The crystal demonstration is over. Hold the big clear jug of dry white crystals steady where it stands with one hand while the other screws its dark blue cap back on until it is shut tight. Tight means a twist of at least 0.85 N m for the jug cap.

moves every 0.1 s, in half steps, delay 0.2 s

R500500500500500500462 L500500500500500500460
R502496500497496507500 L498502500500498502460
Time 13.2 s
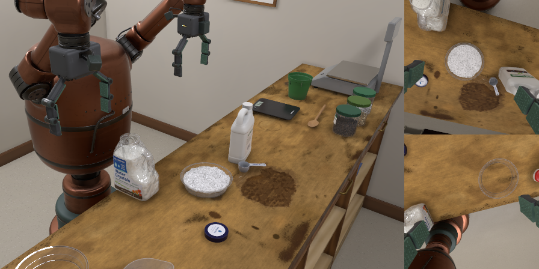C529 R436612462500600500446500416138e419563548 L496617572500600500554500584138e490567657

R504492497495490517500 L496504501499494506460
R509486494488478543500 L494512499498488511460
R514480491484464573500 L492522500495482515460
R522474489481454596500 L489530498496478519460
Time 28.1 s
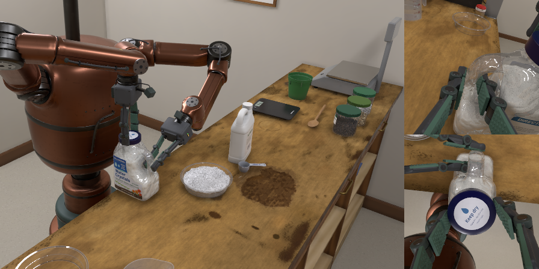C529 R448667549500600500472500404072e380580498 L467689540452542423416501554020e523637672

R500504502500634500500
R501504504500634500500e496464529
R501504504500634500500
R501504504500636500500e497464533
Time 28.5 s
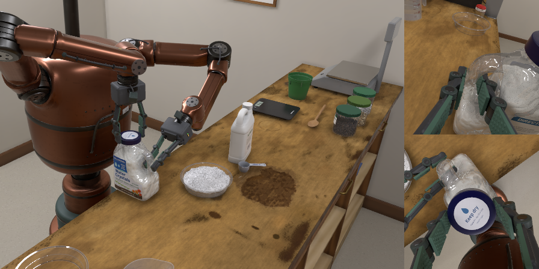C529 R448667549500600500409500458072e379574503 L467689540452542423416501554020e523637672

R502504502500636500500e499474523
R502504502500636500500e500480518
R502504502500634500500e503496504
R502504502500634500500e502498502
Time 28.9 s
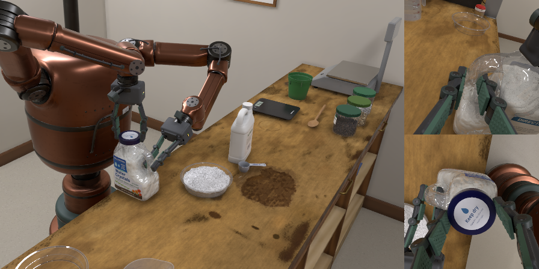C529 R448667549500600500403500523072e378570506 L467689540451542423416501554020e523638672

R502504502500634500500e504504497
R504504501500636500500
R504504501500636500500e505500503
R504504499500636500500e504500501
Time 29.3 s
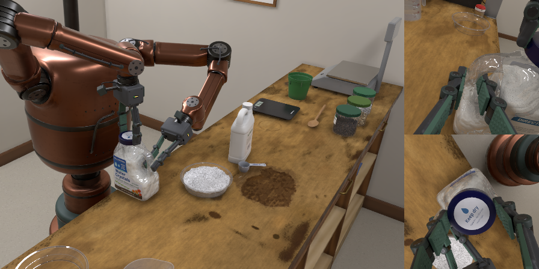C529 R447667549500600500453500588072e378569507 L467689540451542423416501554020e523638672

R504504499500634500500e504502499
R502504500500634500500e503504495 L500498500
R502504500500634500500e504500499
R502504500500636500500e504504497
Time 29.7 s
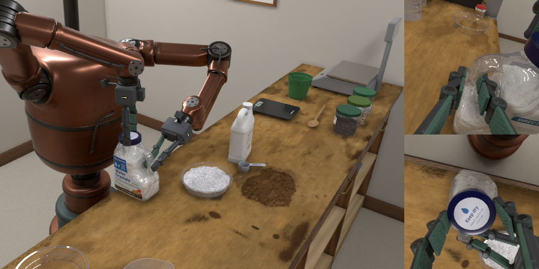C529 R448667549500600500518500598072e378569507 L467689540452542423416501554020e523638672

R502504500500636500500e504504497
R502504500500636500500e502502500
R500504498500634500500e502500500
R500504498500634500500e501496504
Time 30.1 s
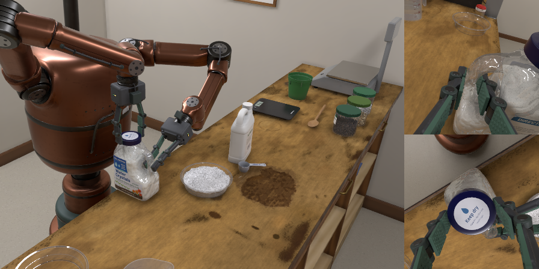C529 R448667550500600500580500560072e379569507 L467689540452542423416501554020e523637672

R500504498500632500500e502502498
R500504498500624500500
R500504498500608500500
R500504498500582500500
